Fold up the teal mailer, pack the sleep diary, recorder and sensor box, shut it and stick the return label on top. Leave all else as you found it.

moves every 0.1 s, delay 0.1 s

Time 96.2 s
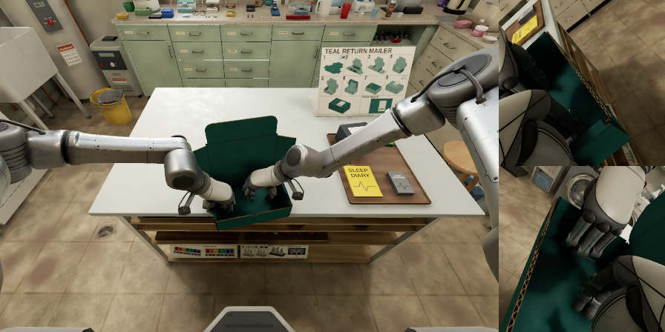C550 R513658348502600506401501514035t514526634i525577636m506576635r489577631e598548331 L478656334476597504405477480014t516463632i524434633m506433633r489434630e388569315 E500550

Lt502477491r500502500
Lt502477491
Lt502477491
Lt502477491r500499500
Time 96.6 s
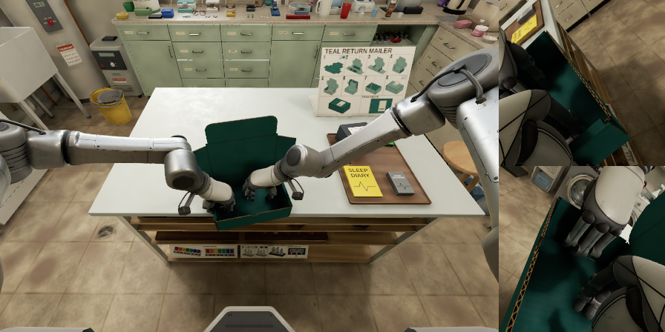C550 R513658348502600506401501514035t514526634i525577636m506576635r489577631e598548331 L478656334476597504405477480013t517463632i524434633m506433633r489435631e388569315 E500550

Lt502477491
Ri500508501 Lt502477491
L497506500501500496500t502478491r500502500
L496504500502500489500t502478491
L495502499503500484500t502476490i499513496m500505499r500503499
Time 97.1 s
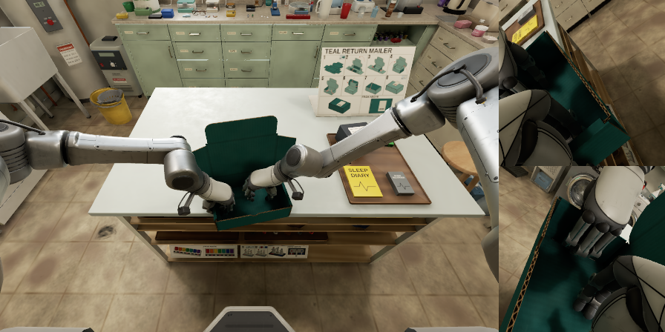C550 R513658347502600506401501514035t514526634i525577635m506576635r489577631e598548331 L477657334480598505404481480012t517462632i524434633m506433633r489434631e384570312 E500550

L495500499504500483500t502477491r500504499
Ri501507502 L497498499504500482500t502478492m500506499
Ri501508502 L500496498504500481500t501481492i498512496
L500495498504500481500t501480492i498513495m500505498r500503499
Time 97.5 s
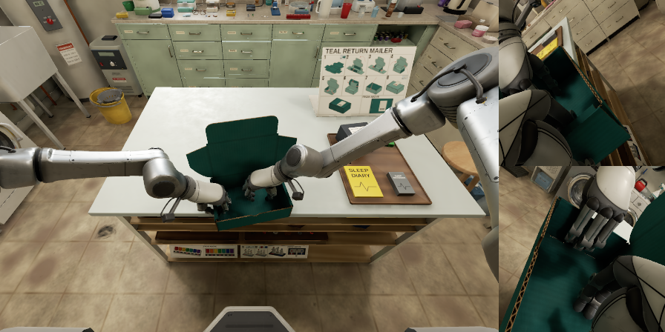C550 R513658347502600506401501514034t514526634i525576635m506576635r489577631e599548330 L477656333504599509402506480004t518457631i525437633m506436633r488436631e375573300 E500550

L500494499504500482500t501479491i498513495
Ri500509502 L499494500503499487500t501478491i498513495m500505498
Lt502476490
L503497501500500503500t501476490i498514495
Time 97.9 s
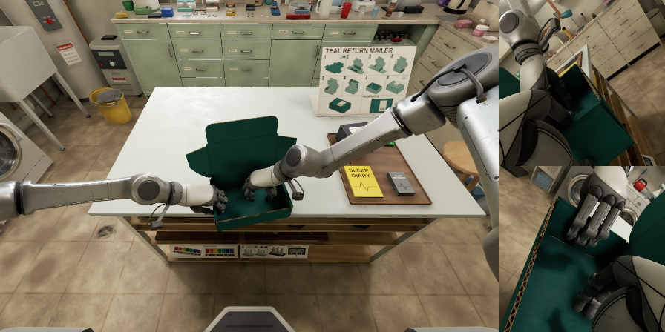C550 R513658347502600506401501514034t514526634i525576635m506576635r489577631e599547330 L476655333524596513405526480004t517458632i524437634m507436634r488436631e370582288 E500550

L506499500498500511500t501476490m499506498e516457543
L506500500497500515500t502476490e523451550
L505502501496500517500t502475489e525470539
L504504501496500518500t502475489e524490528
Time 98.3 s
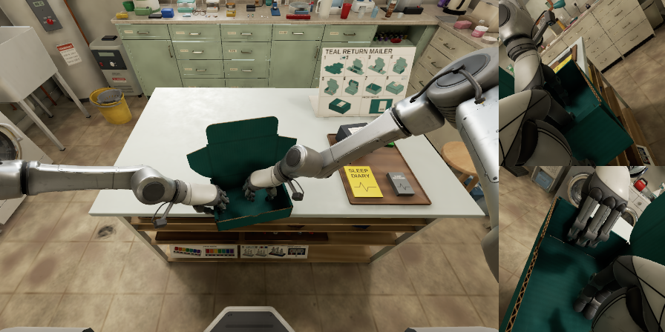C550 R513658347502600506401501514034t514526634i525576635m506576635r489577631e598548330 L477656333509599511403511480004t517459633i523439634m506438633r488437630e377568305 E500550

Ri501509502 L504506501496500519500t501475489e524501523
L504508501496500519500t501475489e526508521
Ri501509503 L504510501496499519500t501475489e526512519
L503509501497499514500t501475489e520511514
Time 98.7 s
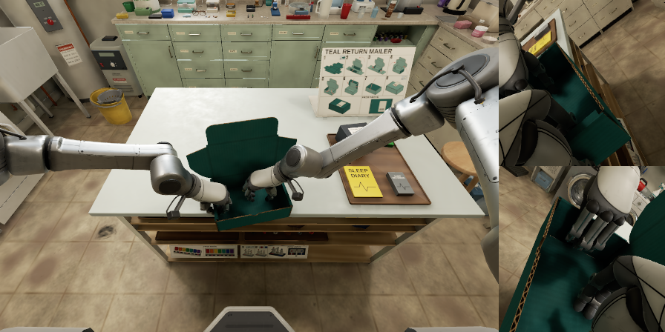C550 R513658347502600506401501514035t514526634i525576635m506576635r489577631e598548331 L477657334484599505403485480004t517459633i523439633m506439633r488438630e386568314 E500550

L501508501t503474489e510508506
Lt503473488r500501500
Ri501509501 Lt503473488
R502511499 Lt503473488
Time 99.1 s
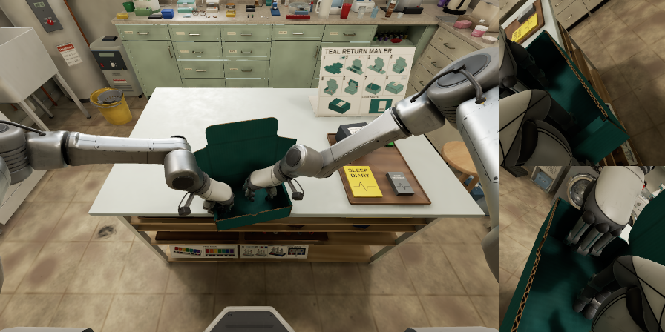C550 R513658348502600506401501514034t514526634i525576636m506576635r489577631e598548331 L477657334475597503405477480004t517460633i523440633m506440633r488439630e388569315 E500550

R504498500 L499506500t503473488r500501500
R506480500i501509501 L499504500t503473488e499508497
R505462501i501504500 L500502500t503473488e498509496
R505452501i500494499 L499500499500500500500t503473488e498510495
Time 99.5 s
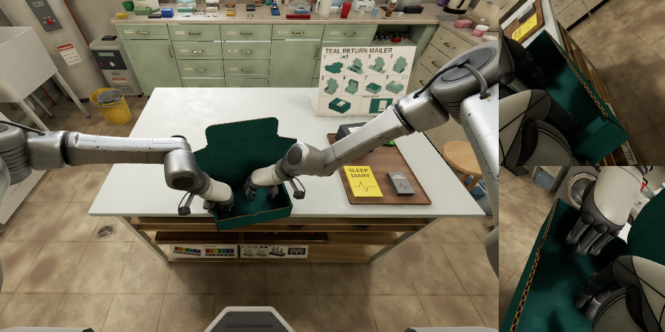C550 R515653347503600506401503515039t514526634i526585637m506576635r489577631e598538329 L477656333475597503405477480004t517460633i523440633m506439633r488439630e387570313 E500550

R505451500500499499500i499492499 Lt503473488r500502500e498508496
R506453500t500499500i499494499m500501501r500501500 Lt503473488m500504498
R521459492t499495500i499502499m500505500r500505500 L500501498t503474488
R541467481t499492500i500507499m500508500r500508500 Lt503474488m500505498r500503499
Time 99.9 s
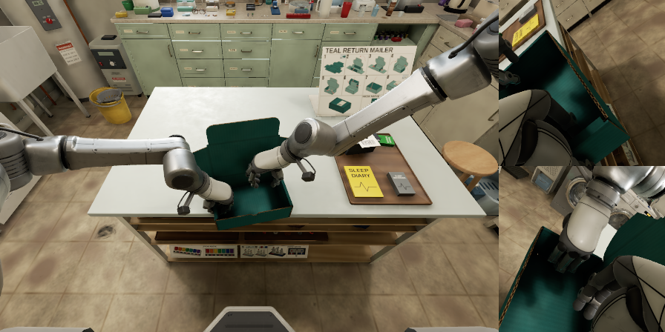C550 R517633347504600507401503514036t514525634i525577636m506577635r489577631e603520324 L477656333476597503405477480004t517460633i523439633m506439633r488439631e387572312 E500550

R555472473499499500500t498490500i500510500m500510500r500510500 L496501506500502501500t503474488
R560474472t498489500i500510500m500511500r500511500 L489501518500504501500t503474488
R562478483498498501500t498489500i500511500m500511500r500511500e558498450 L485501527500506500500t503474488
R563484498498498501500t498489500i500511500m500511500r500511500e555511450 L483501529500506500500t503474488r500503499
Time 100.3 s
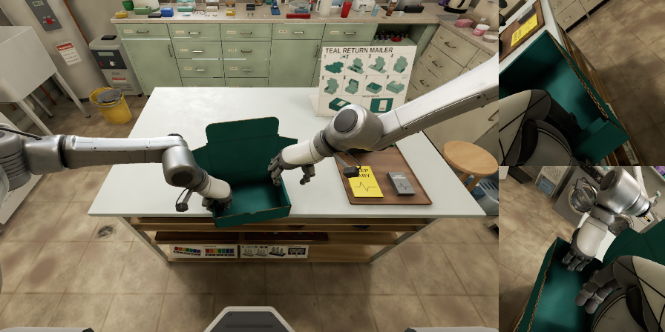C550 R539621337503600507401503513060t512513634i525589635m506589635r488590631e625513305 L474656338476597504404477484004t517460633i523439633m506439633r488439631e385571312 E500550

R566490512498498500500t498489499i500511500m500511500r500511500e548520454 L483501530500506500500t503474488
R566493520498498500500t498489499i500510500m500511500r500511500 L484501530500506500500t503474488
R566495524497498500500t498489499i500509500m500511500r500510500 L485501529501506500500t503474488
R565495525497498501500t498489500i500509500m500510500r500509500 L485501527501506501500t503474488
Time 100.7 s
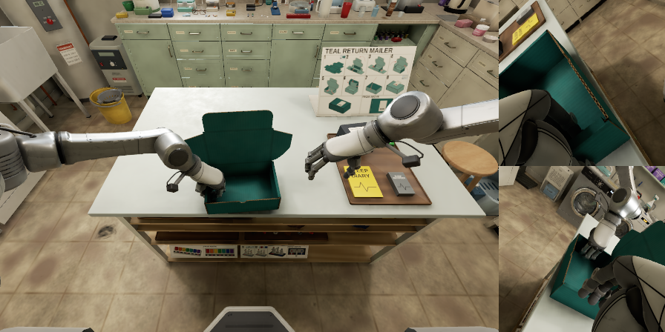C550 R566617343502600505400501510088t510499634i525603636m506604635r488604632e642521288 L468656351477597506403477493004t517460633i523439633m506439633r488439631e385572311 E500550

R565494525t498489498i500511498m500510498r500510498 L486501522500505501500t503474488r501504499
R565494524499499500500t499490496i500511496m500511496r500511496 L489501518500504500500t502477491i499511496
R565494524499498500500t499491495i500508495m500509495r500509496 L493501510t501489496i500505498m500502499r500502499
R565494525499498500500m500505497e498508508 L496501504501501501500t500500499i500499500m500499500r499500500
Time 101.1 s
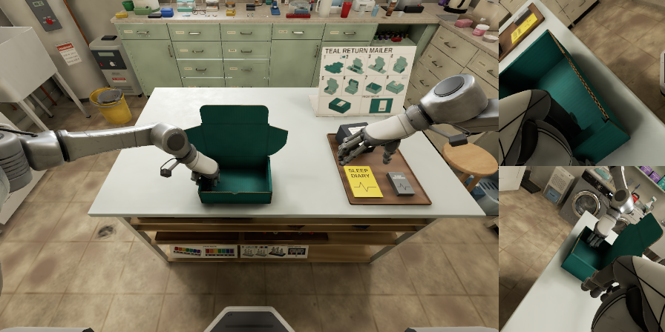C550 R593614353500600502400499507104t508485631i525615634m506617633r488618629e646525283 L463656360478597508403477500004t517460633i523439633m506439633r489439631e386573311 E500550

R565495525498498500500m500502499e494510515 L499501500t500500499r499499500
R563495525r500501499e492513520 Lt500500499m500499500r500498500
R545496517499499500500 Lt500499500i500499500m500499500
R520497507t500501499 Lt500501500i500498500m500498500r500497500
